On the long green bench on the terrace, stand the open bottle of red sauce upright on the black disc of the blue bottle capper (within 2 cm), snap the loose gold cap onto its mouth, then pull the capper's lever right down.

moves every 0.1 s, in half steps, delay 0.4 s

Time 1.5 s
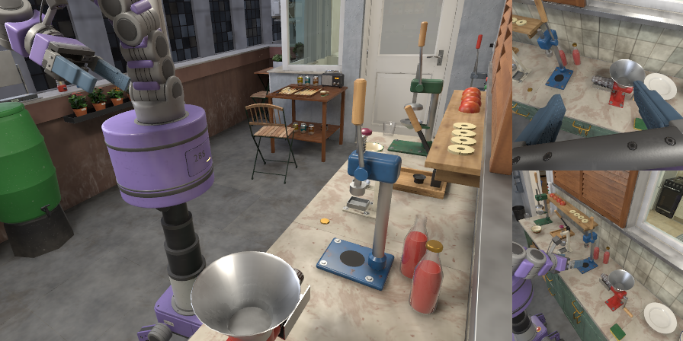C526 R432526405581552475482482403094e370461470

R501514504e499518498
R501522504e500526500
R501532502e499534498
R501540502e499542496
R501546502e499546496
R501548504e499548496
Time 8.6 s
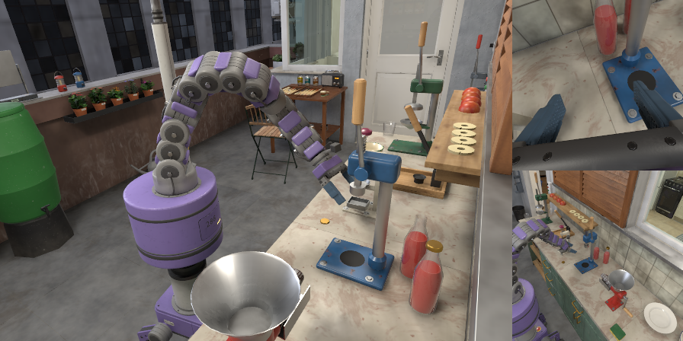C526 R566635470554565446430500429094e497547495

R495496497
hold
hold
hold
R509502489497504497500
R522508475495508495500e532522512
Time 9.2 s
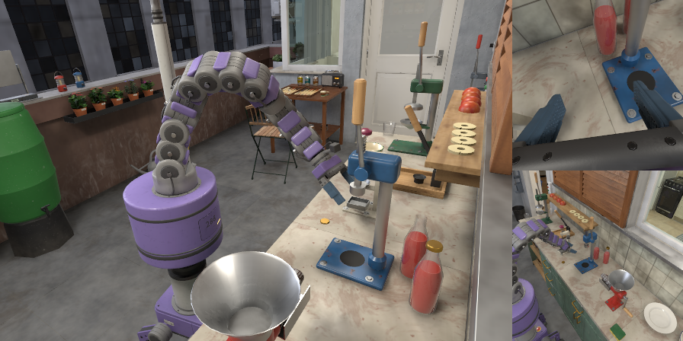C526 R566635470555565447430500428094e496547494

R541516460490512493500
R554518448487516489500
R564524438486518487500
R565524436484518486500
R560524440484518486500
R554520448486516487500
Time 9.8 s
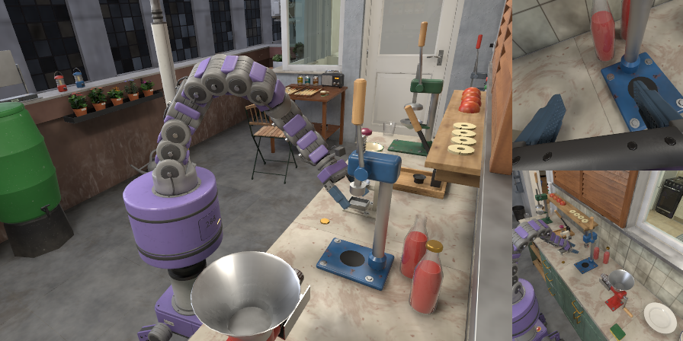C526 R573638463553559439425499434094e506555497

R539512460489512491500
R524504475492508494500
R509500489
R501494496497500497500
hold
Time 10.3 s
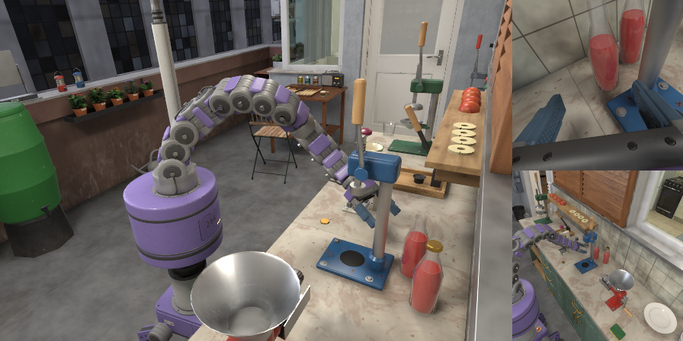C526 R590646448547546424415499447094e521574502

hold
R499496498
hold
R500500492500504500500
R504506478502510499500
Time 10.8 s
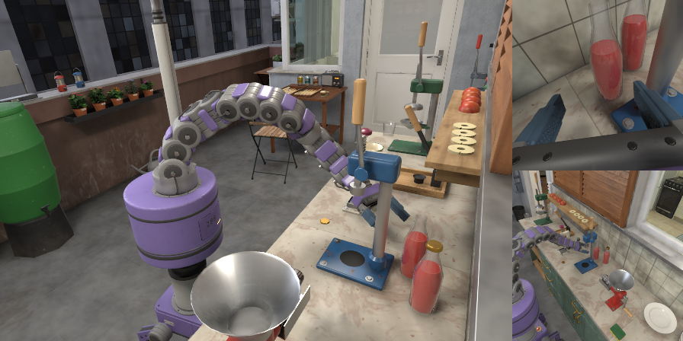C526 R592647445546542422414500449094e523576502

R511516457500516500497
R514526440500524500500e549562505
R519530434499528498497e558574498
R517532433500526500500
R512526439500522500496
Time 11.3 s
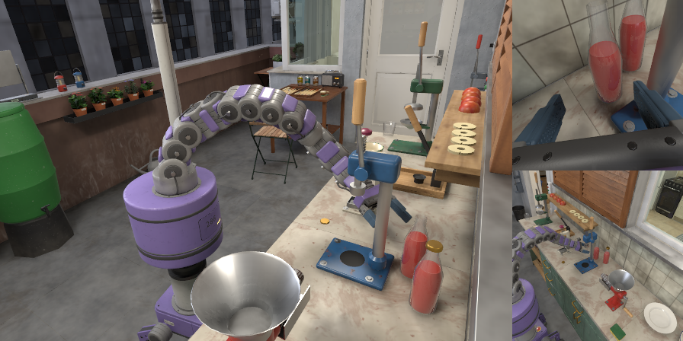C526 R593648442542543420411500453094e526581503

R507518444499520498500
R505514453499514498500
R502512462500510500500
R501506475500508500500
R501502487
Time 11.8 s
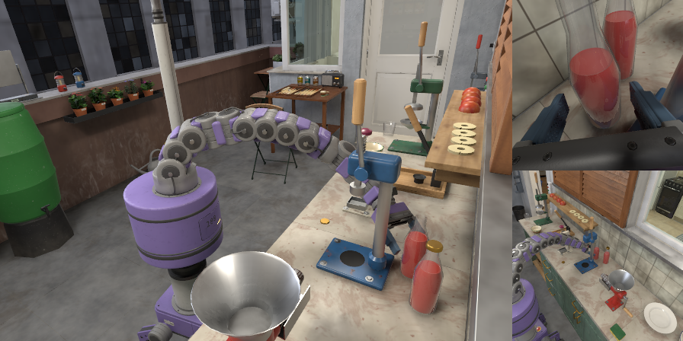C526 R599656424522542412403500476084e538601500

R498500499499500498497
R496496499500500500497
R496498499500500500463
hold
hold
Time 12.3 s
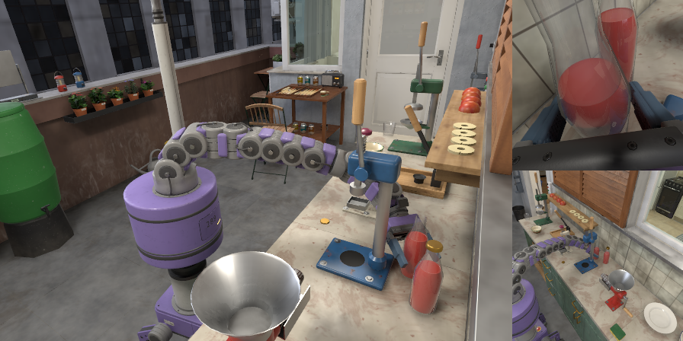C526 R600658417515543411401500483084e540609496

hold
hold
hold
hold
hold
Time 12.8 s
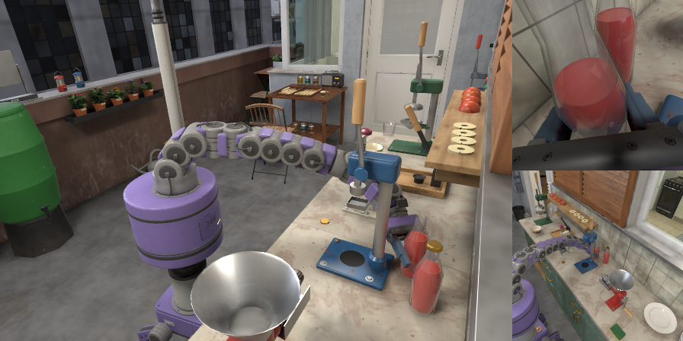C526 R600658417515543411401500483064e540609496

R496482507500498500500
R496466516500496500500
R492450531500492500500
R488444545499486498500
R478460556500482500500
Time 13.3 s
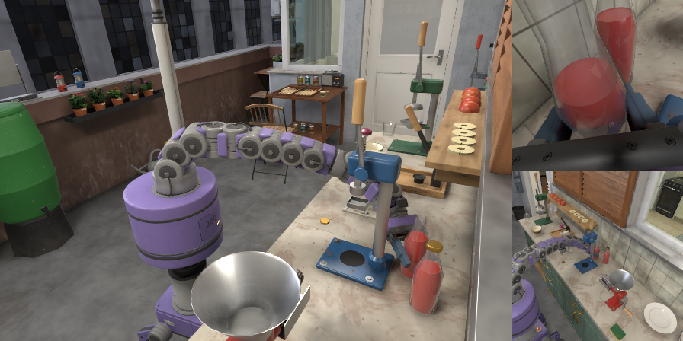C526 R600658417515543411401500483064e540608497

R474476561500480500500
R469486561500480500500
R454488552500482500500e456456506
R440492546500484500500e440466494
R424498540500488500500e436478479
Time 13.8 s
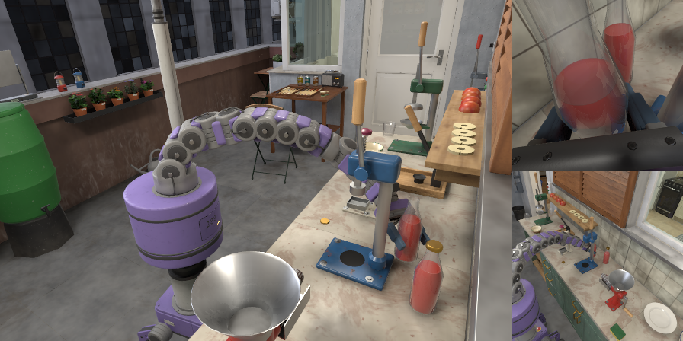C526 R597649429527542413404500471064e533587503

R417500531500492500500e436478464
R417500523500494500500
R424498517500496500500
R441498510501498502500
R460496505498498501500
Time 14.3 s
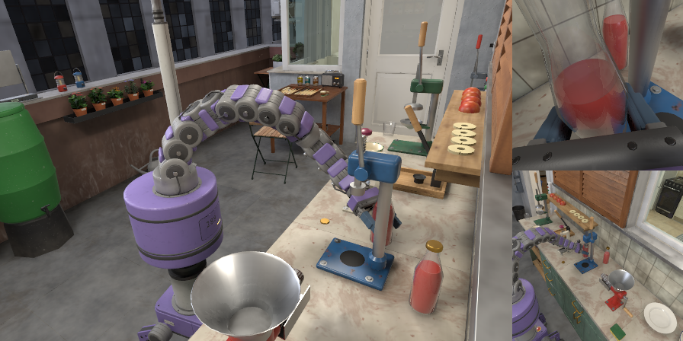C526 R582649444541542419410501455064e516576498

R477496500498500501500
hold
hold
hold
hold
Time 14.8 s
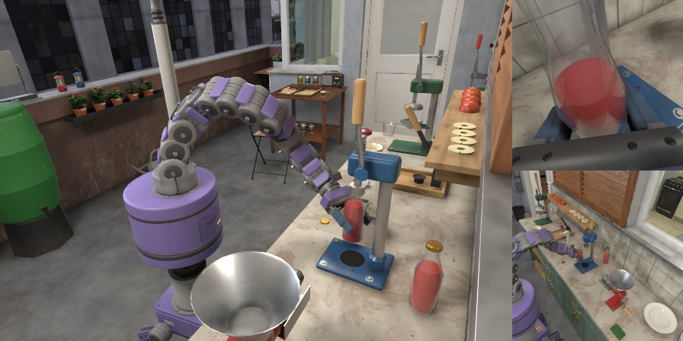C526 R567650450545543421413501451064e507573491

hold
R495494497
R495494495
hold
hold
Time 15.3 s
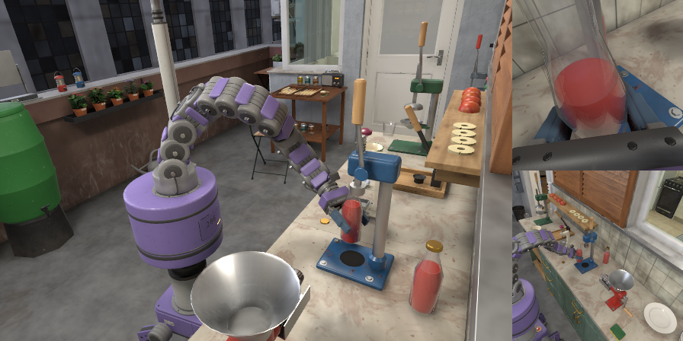C526 R566650449544542421412500452064e507574491

hold
R492496486
R487498468
R484500450
R480504443
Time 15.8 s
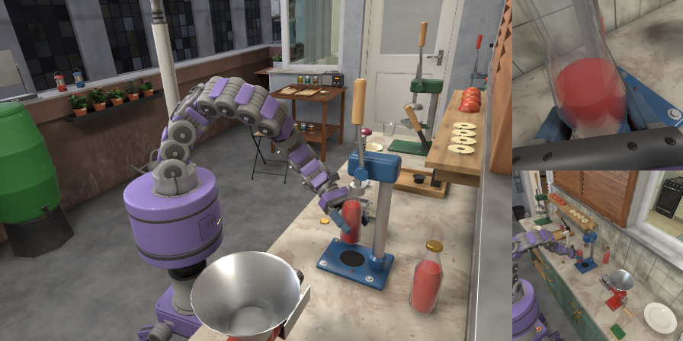C526 R566650448544542421412500452064e507573490

R483508453
R488512470
R492512488
R495508497
hold
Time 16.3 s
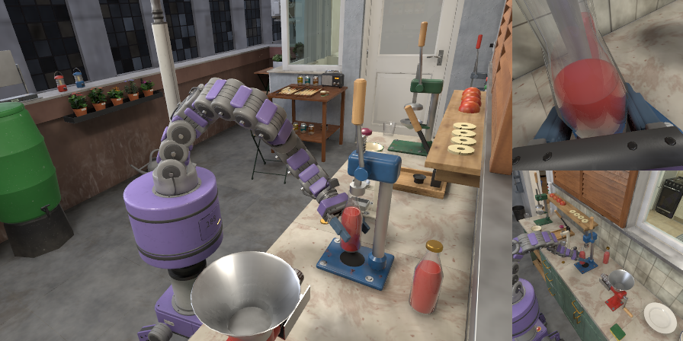C526 R563651437544542421412500452064e503575480

R498496501
R498496501
hold
R498498501500500500523
hold
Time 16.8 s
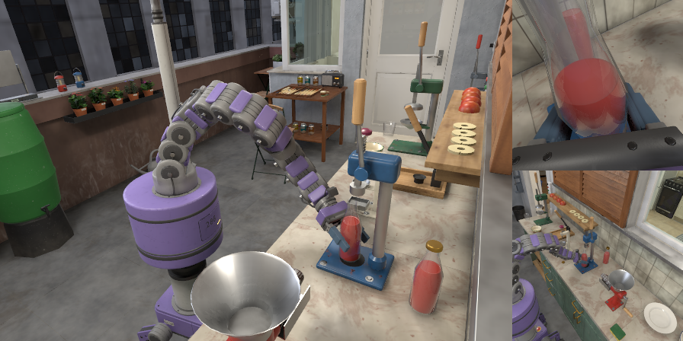C526 R562655435544542421412500452064e503578479

hold
hold
hold
hold
R496496501
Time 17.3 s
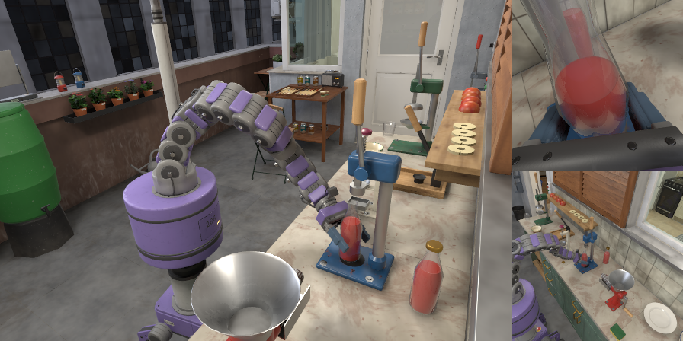C526 R562655435544542421412500452080e504578479

R491494511
R484490523
R474482541
R467478553
R464478558
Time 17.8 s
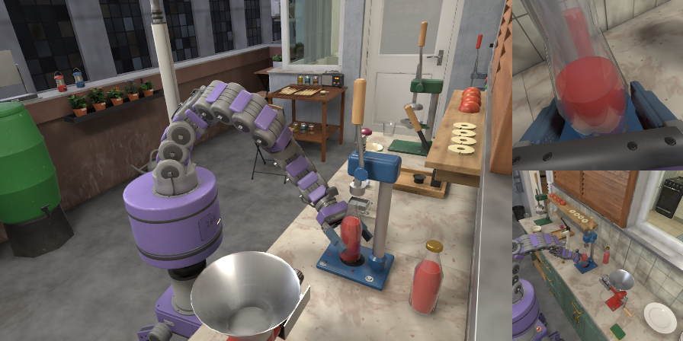C526 R562655435544542421412500452087e503577480

R468480555
R476484540e501486525
R484490525
R493494510
hold
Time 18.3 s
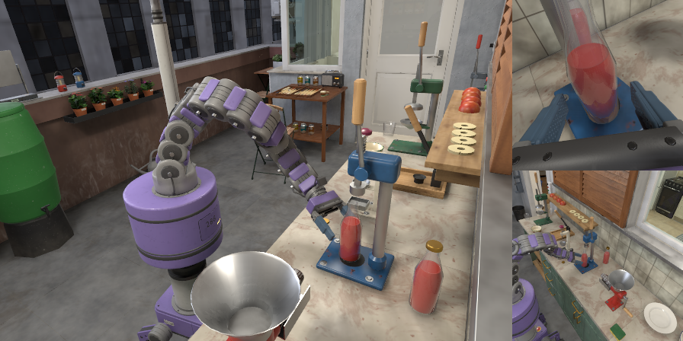C526 R555650448544543421413500451087e498573483

R498498499
hold
hold
hold
R498498501
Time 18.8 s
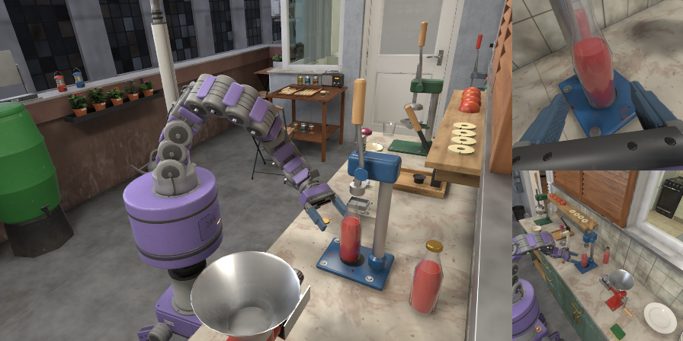C526 R552648453544542421412500452087e498572486

hold
R498498501
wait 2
R497502513500500500497
R497506532499502498490
R494512554499506498500
R495518570498508501483
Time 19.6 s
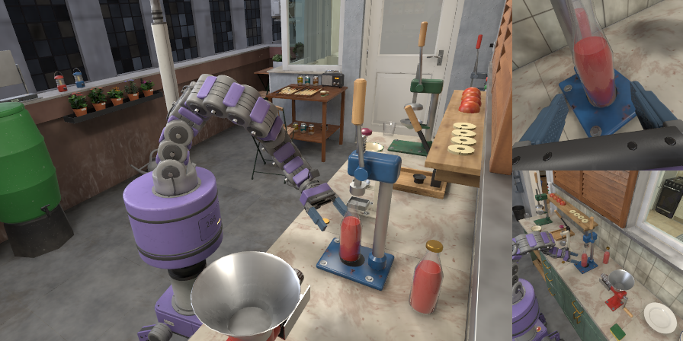C526 R552649454544542421412500452087e499572486

R495522585498508501500
R495524593499508498475
R493522593499508498500
R494524589498508501487e544502643
R495532572500506500500e548500640
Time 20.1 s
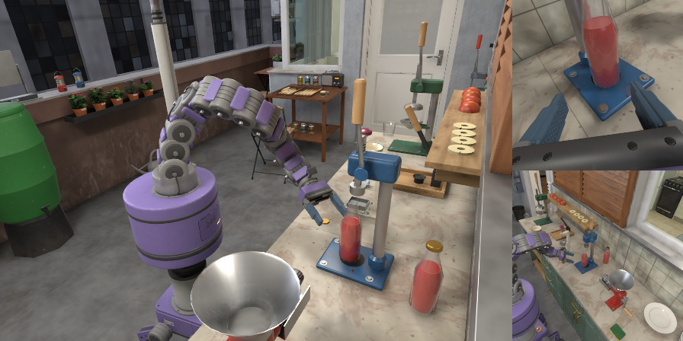C526 R552653470540542418410500456079e503578500

R497542555499506498500
R495538528
R497526503
R496514495
hold
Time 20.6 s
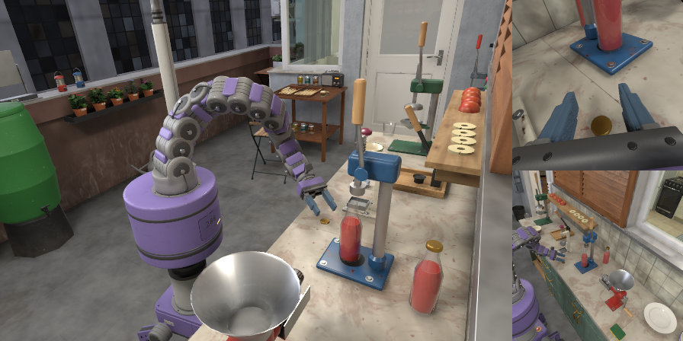C526 R551663491534541415407500462057e510583531

hold
hold
R500508494500500500494
R503520487500500500490
R501520489
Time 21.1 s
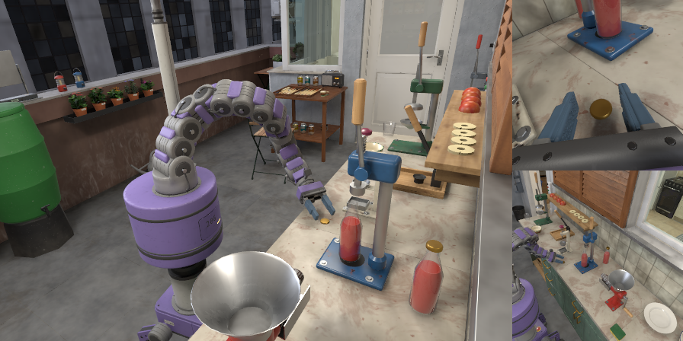C526 R550667491534541415407500463057e511587533

R499514496
R498506499
R499506498502498501473
hold
hold
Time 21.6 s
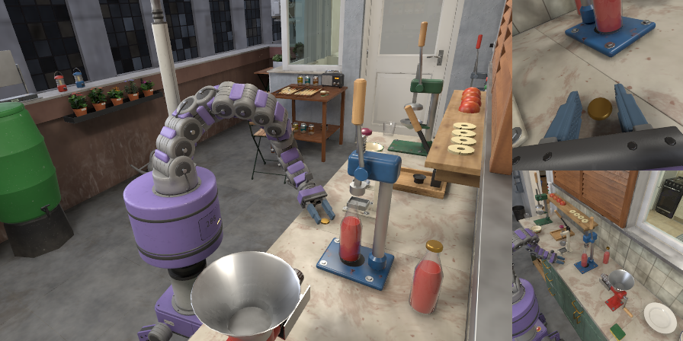C526 R551671489534540415407500463047e512590534

hold
hold
hold
R497490497
R496470495
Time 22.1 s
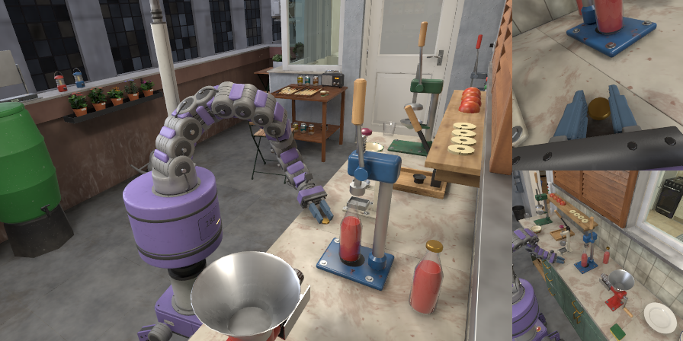C526 R551671490535540415407500462032e512590534

R496440487
R497424474
R500416456499498498500
R498416442498494499500
R499416436498494501500
R500416434500494500500e473430433
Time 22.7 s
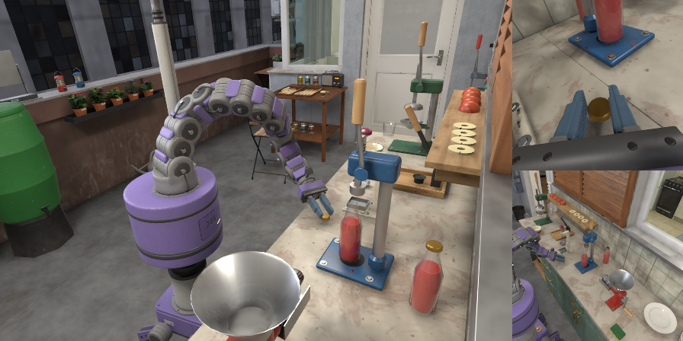C526 R551660487535542416408500462032e510581525

R498418434500494500500
R498416434499494498500
R499416436500494500500
R499418438498494501500
R500426440e463446463
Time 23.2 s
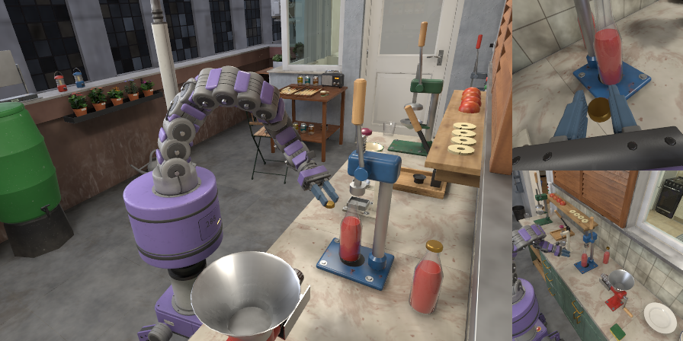C526 R552638471540541418410500456032e501562505

R503436445499496498500e469454469
R507458457e481472476
R508484471500498500500e498492486
R506496484
hold
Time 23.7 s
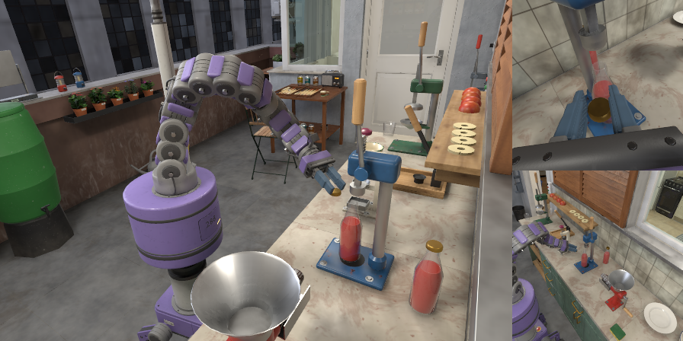C526 R553618454544541420412500452032e490546492

hold
hold
R504500484
R512502468
R516504460
R518502460
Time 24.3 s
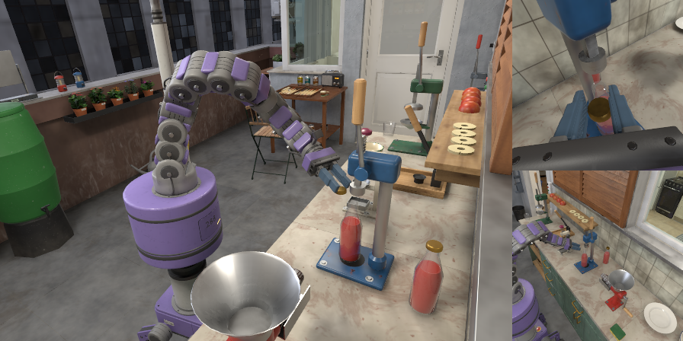C526 R554616450544541420413500451032e489545490

R514500467
R506502478
R503506487
R504506491
R502508493
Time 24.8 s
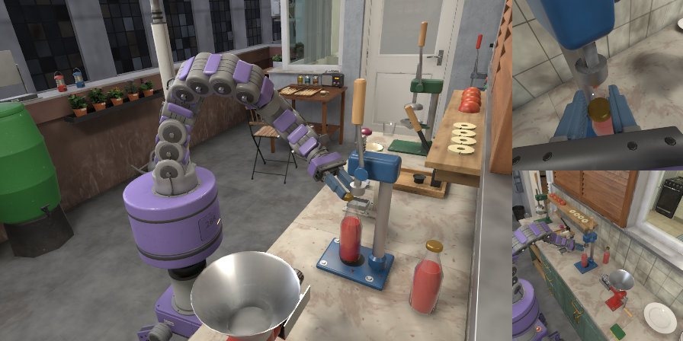C526 R559617441544541420412500452032e492547485

R498508499
R496510499
R498514499
hold
hold
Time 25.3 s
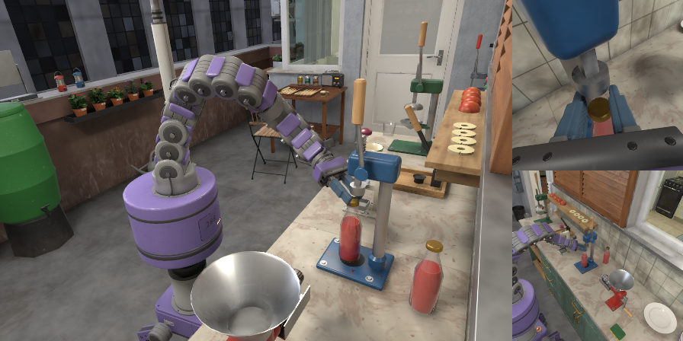C526 R560619438545540420413500451032e493549484

R498508499
R498504499503500503520
hold
hold
R496502499502500501500
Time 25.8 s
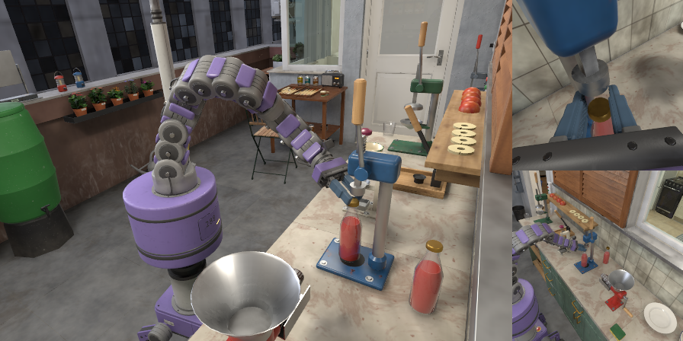C526 R560619439545539420413500451032e494549484

hold
hold
hold
hold
R496498501
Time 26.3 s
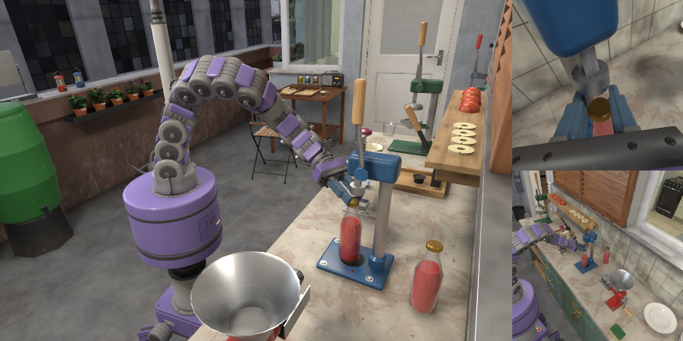C526 R560619438545540420413500451040e493549484

R491496511
R482494526500500500507
R476488540e492488523
R474482547500500500506e489482528
R479478537
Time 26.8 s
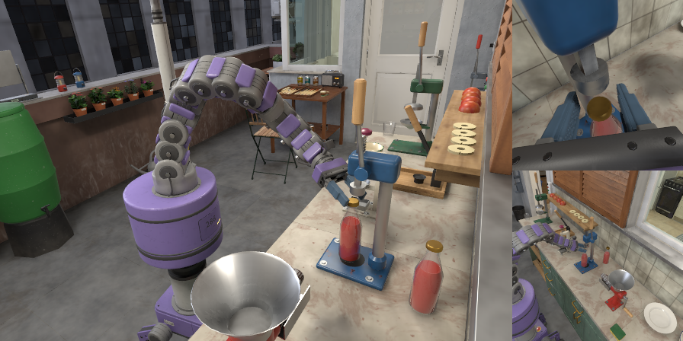C526 R559619439544541420413500451052e493549484

R486482523
R493490510
hold
hold
R493480504500502500496
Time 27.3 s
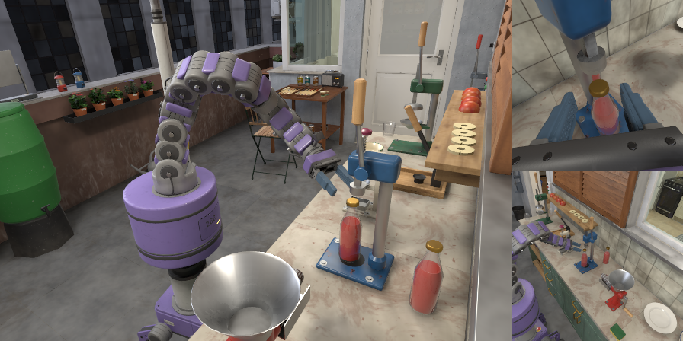C526 R554616450545541420413500451060e490545489

R489460511500500500486
R486432518
R483412519502500499490
R482398511505498503500e445434505
R485396498508494506493e438432494
